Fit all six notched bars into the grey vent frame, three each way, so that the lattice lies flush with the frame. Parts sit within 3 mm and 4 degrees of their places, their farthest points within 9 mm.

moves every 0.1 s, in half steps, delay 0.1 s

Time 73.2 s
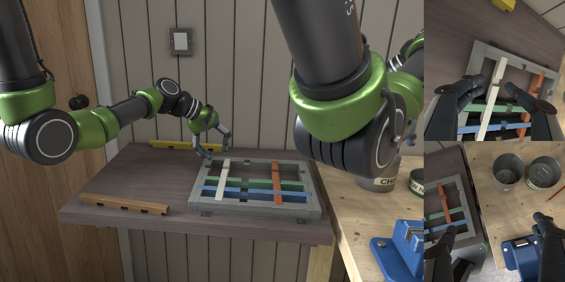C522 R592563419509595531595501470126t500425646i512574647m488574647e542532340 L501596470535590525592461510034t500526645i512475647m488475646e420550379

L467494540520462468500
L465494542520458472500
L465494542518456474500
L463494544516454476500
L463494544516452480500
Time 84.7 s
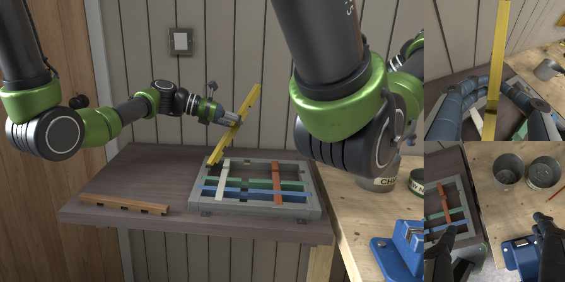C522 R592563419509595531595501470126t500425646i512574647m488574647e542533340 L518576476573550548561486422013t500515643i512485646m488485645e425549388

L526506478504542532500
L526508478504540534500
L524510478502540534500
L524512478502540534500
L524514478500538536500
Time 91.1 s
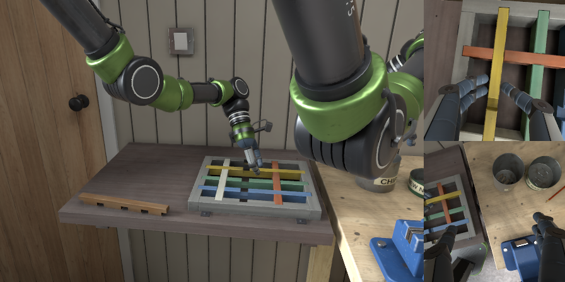C522 R592563419509595531595501470126t500425646i512574647m488574647e542533340 L533605464536593505491509401028t500523644i512478646m488479646e456533417

L478460490512484478500t500503501m500497500
L468472486514476470500
L460478481514470466500
L454482479510464464500
L452484477508462464500
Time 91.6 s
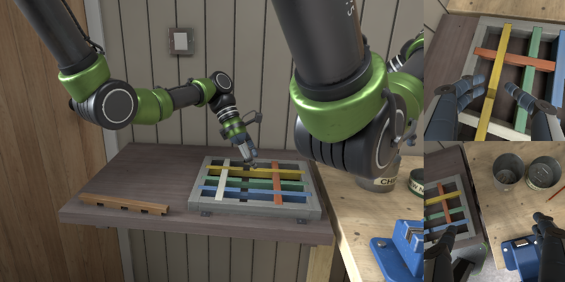C522 R592563419509595531595501470126t500425646i512574647m488574647e542533340 L527599462550585519509517402034t500526645i512475647m488476646e441543403

L450486475504460466500
L448488475502458466500
L448490475500458468500
L446492475498456468500
L446492475496456470500
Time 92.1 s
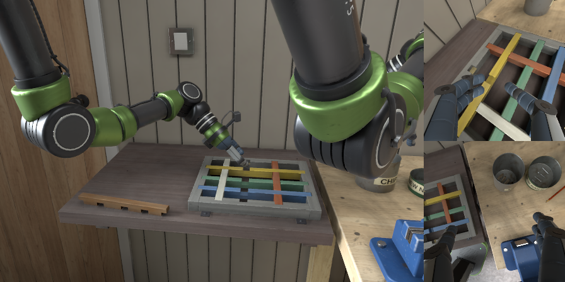C522 R592563419509595531595501470126t500425646i512574647m488574647e542533340 L518597458559572536539513409034t500526645i512475647m488476646e425549385

L446492473494456470500
L446492475494456472500
L446494475492454472500
L444494475492454474500
L444496473490454474500
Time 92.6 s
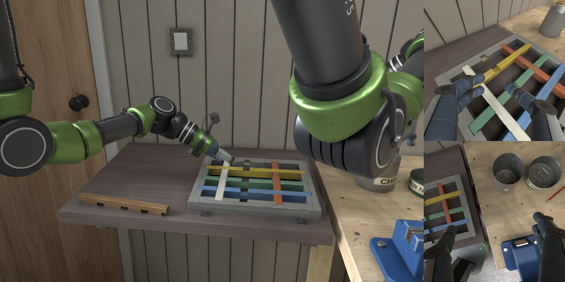C522 R592563419509595531595501470126t500425646i512574647m488574647e542532340 L508595453559563551566499425034t500526645i512475647m488476646e413549369

L442496473490454476500
L442496471488454476500
L440496471488454478500
L440496471486454478500
L438494473486454478500
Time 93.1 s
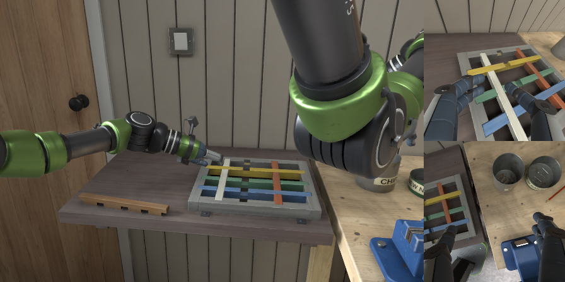C522 R592563419509595531595501470126t500425646i512574647m488574647e542532340 L497595449551559563584483449034t500526645i512475647m488476646e402546356

L436496471486454480500
L436496471484452480500
L434496471484452482500
L432494471482452482500
L430494469482452484500
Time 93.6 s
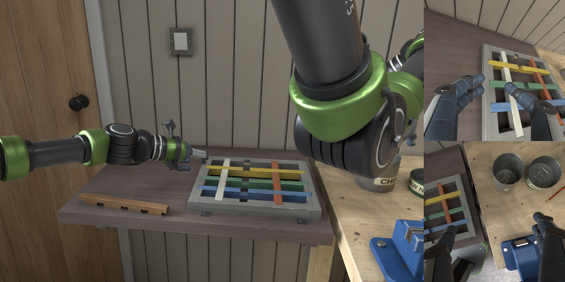C522 R592563419509595531595501470126t500425646i512574647m488574647e542532340 L485594444537560571592467479034t500526645i512475647m488476646e391540347

L428494469482452484500
L428494469482452486500
L426494469480454486500
L426494469480454488500
L426494469478452490500
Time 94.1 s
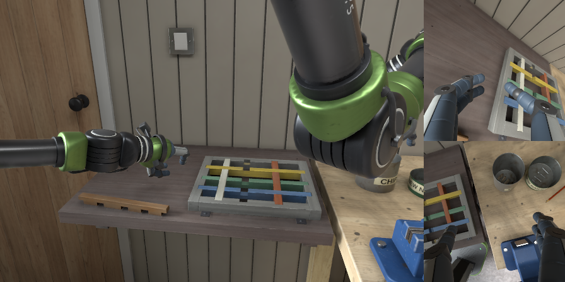C522 R592563419509595531595501470126t500425646i512574647m488574647e542532340 L471593438522567571589457513034t500526645i512475647m488476646e378534346

L426496469478452492500
L426498469476452494500
L426496469476452494500
L428496471476452496500
L432498473476452496500
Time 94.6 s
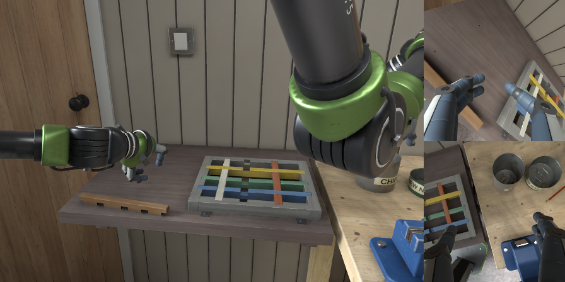C522 R592563419509595531595501470126t500425646i512574647m488574647e542532340 L456592432504577564577457547034t500526645i512475647m488476646e367530352

L436498473476452498500
L440500475476452498500
L442500475478452498500
L446502477478452498500
L450504479480452498500
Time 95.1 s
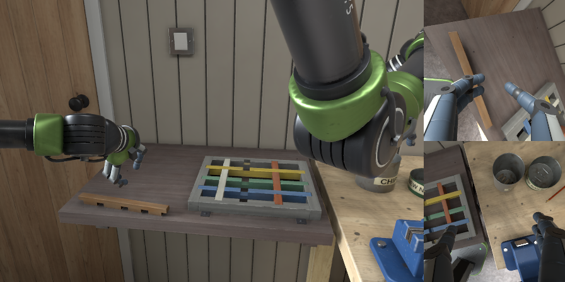C522 R592563419509595530595501470126t500425646i512574647m488574647e542532340 L444593427487586550557465575034t500526645i512475647m488476646e364529356

L452506481480452500500
L458510481482454500500
L464512484484458498500
L472514486486464498500
L478516490490472498500
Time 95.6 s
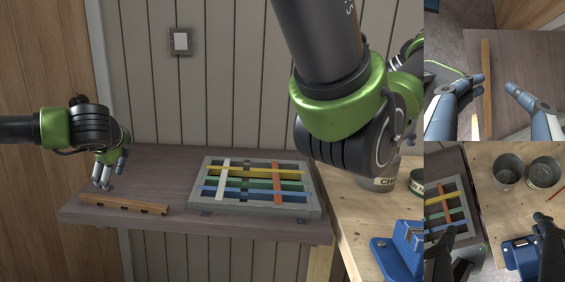C522 R592563419509595530595501470126t500425646i512574647m488574647e542532340 L436595424476591534531474591034t500526645i512475647m488476646e367530354

L484516492494480500500
L490514496
hold
hold
hold
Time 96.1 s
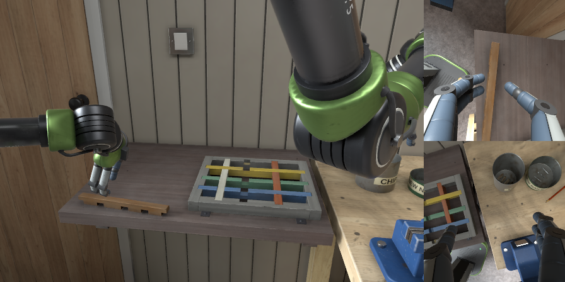C522 R592563419509595530595501470126t500425646i512574647m488574647e542532340 L435597423474592529523477595034t500526645i512475647m488476646e369531353

hold
L500508504490500502500
L502516508482500506500
L504524512472498508500
L506530514468500510500
L506530514466500510500
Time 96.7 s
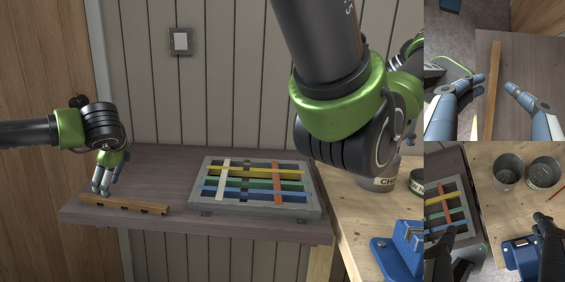C522 R592563419509595530595501470126t500425646i512574647m488574647e542532340 L435601424470594517523490597034t500526645i512475647m488476646e378535349

L504532512468500510500
L500538506476500508500
L500544502m500499500
L498542498t500495499i500504499m500503500
L498534498t500497500i500503500m500502500
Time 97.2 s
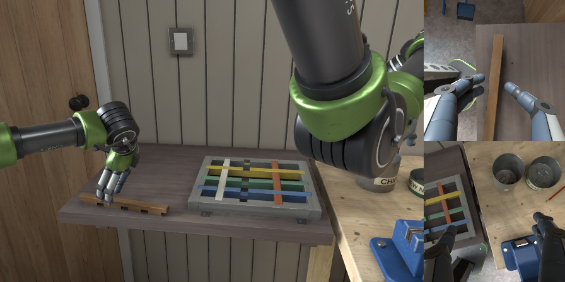C522 R592563419509595531595501470126t500425646i512574647m488574647e542532340 L435608425465594503523505597033t500525645i512476646m488476646e388540349

L498524498t500496499i500504499m500503500
L498516500t500488496i500510497m500509497
Lt500497500i500502500m500502500
Lt500491497i500507498m500507498
Lt500504502i500498502m500498502
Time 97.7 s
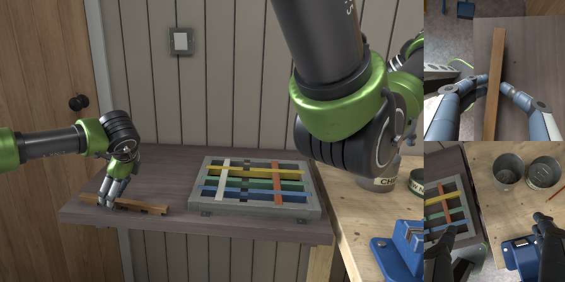C522 R592563419509595531595501470126t500425646i512574647m488574647e542532340 L435612425465594503523506597017t500516643i512483645m488482645e389540349

L500500498t500498500i500502500m500502500
Lt500491497i500508498m500507498
Lt500481492i500515495m500515495
Lt500487494i500511496m500511496
Lt500487495i500512496m500512496
Lt500487495i500513496
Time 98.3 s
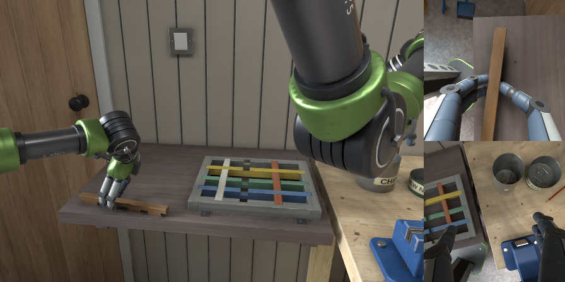C522 R592563419509595531595501470126t500425646i512574647m488574647e542532340 L435612425466594503523505597014t500515643i512484646m488484645e388540349

Lt500486495m500513496
Lt500485494i500513495
Li500514494m500513495
Lt500484493m500514495
Lt500483493
L498498498t500483492i500515494m500515494
L498490498t500482492
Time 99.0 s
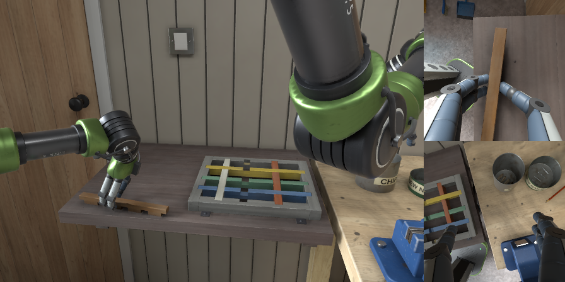C522 R592563419509595531595501470126t500425646i512574647m488574647e542532340 L435612425466594503523505597014t500515643i512484646m488484646e388540349

L498478498i500516494
L498460498t500481492m500516494
L500444500t500481491i500517493
L508432502506506498500m500517493
L516428504514514498500t500480491i500518493
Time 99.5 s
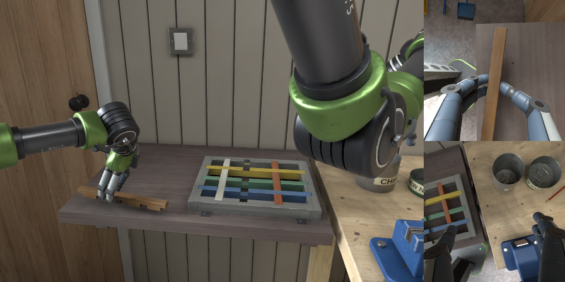C522 R592563419509595531595501470126t500425646i512574647m488574647e542532340 L436604425466594504524505597013t500515643i512484646m488484646e387539348

L526438506522524498500
L532450508530532496500
L538464511532536494500
L542472511534538492500
L546478513534538490500
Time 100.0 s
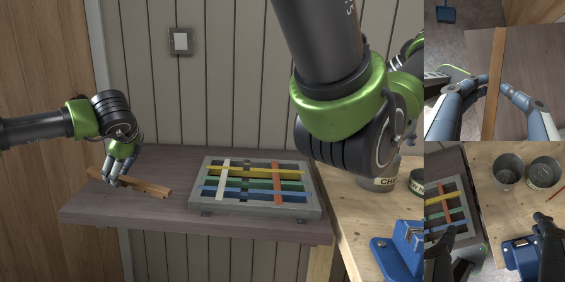C522 R592563419509595531595501470126t500425646i512574647m488574647e542532340 L442595428471592527542487590013t500515643i512484646m488484646e378536352

L548482513534538488500
L550486513534538486500
L552488515532538484500
L556490517532540482500
L560492517530540480500
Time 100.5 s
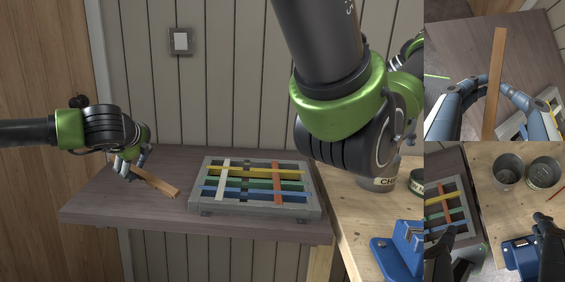C522 R592563419509595530595501470126t500425646i512574647m488574647e542532340 L452592432489585552561464571013t500515643i512484646m488484646e370533356

L566492519530540480500
L572494521528540480500
L580494523524542480500
L586496525520544482500
L586498525516544488500
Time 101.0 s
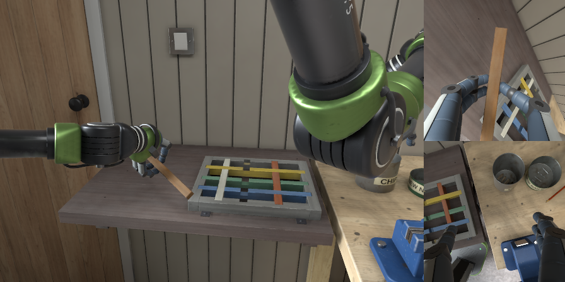C522 R592563419509595530595501470126t500425646i512574647m488574647e542532340 L467590437515573566570445545013t500515643i512484646m488484646e373534353

L584498525512544492500
L582498527506544498500
L584500529502546506500
L588500533500546512500
L590498533496546518500
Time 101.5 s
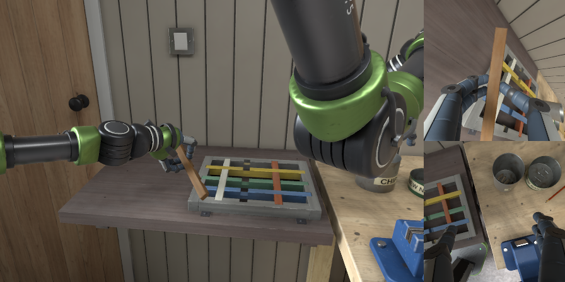C522 R592563419509595531595501470126t500425646i512574647m488574647e542532340 L485590443536569562579442519013t500515643i512484646m488484646e387540350

L588498533494544524500
L584500531492542532500
L580502531492538536500
L576504529489532540500
L574504529489526544500
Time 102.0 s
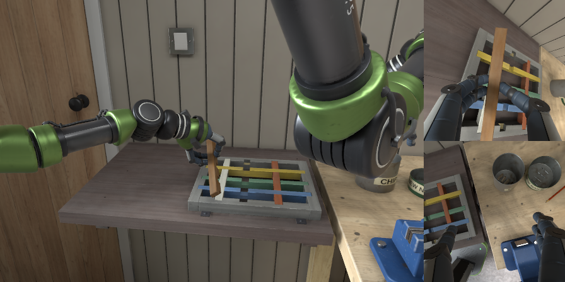C522 R592563419509595531595501470126t500425646i512574647m488574647e542532340 L502591449536579549591460498013t500515643i512484646m488484646e403547362

L572506527489520548500
L572508525489516550500
L570512525489510550500
L566514523491504550500
L560520521491500550500
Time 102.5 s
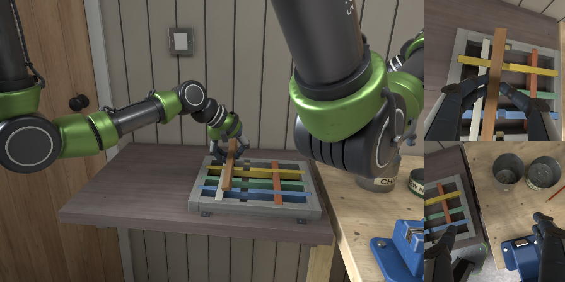C522 R592563419509595530595501470126t500425646i512574647m488574647e542532340 L516594454513591540599491489013t500515643i512484646m488484646e423549380

L552524517493498546500
L544530513493496538500
L532534508496496530500
L520534504
L510528502498498510500
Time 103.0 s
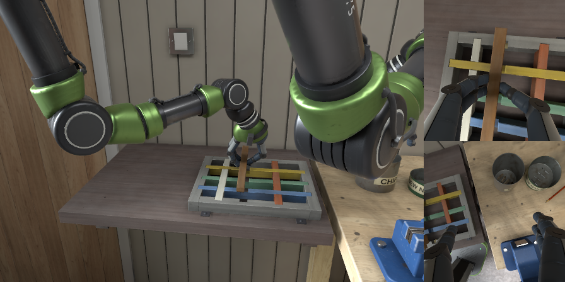C522 R592564419509595531595501470126t500425646i512574647m488574647e542533340 L523600456489592536598515491013t500515643i512484646m488484646e439546390

L504516500500500504500
hold
hold
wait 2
L498502500498500502500
L498506502
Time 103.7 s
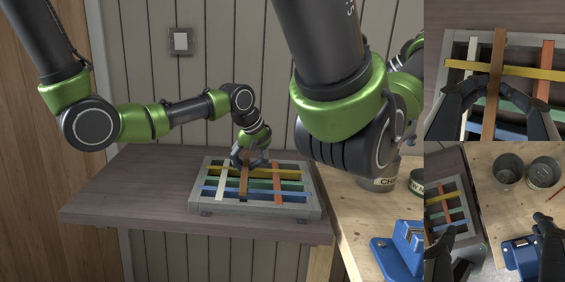C522 R592563419509595531595501470126t500425646i512574647m488574647e542533340 L524602457487592536598517491013t500515643i512484646m488484646e441546391

L498510502498500504500
L500514500498500502500
L498516500
L498516498
L498514498
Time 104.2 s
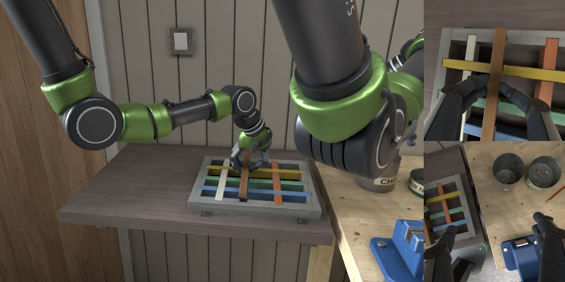C522 R592563419509595531595501470126t500425646i512574647m488574647e542533340 L524605457485593535598519491013t500515643i512484646m488484646e442546392

L498514498502500500500t500481492i500519492m500518493
L498514498
L500510498504500500500
L500506498
L502504498502500498500
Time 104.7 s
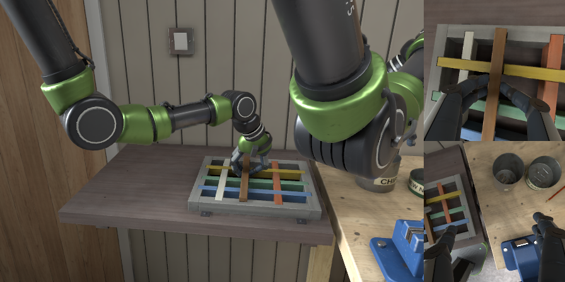C522 R592563419509595531595501470126t500425646i512574647m488574647e542533340 L524607457485592536598519491013t500515644i512485646m488484646e442546392

L504502498502500496500
L504502498500500494500
L502502498500500490500
L500504498498500488500
L498506500498500486500
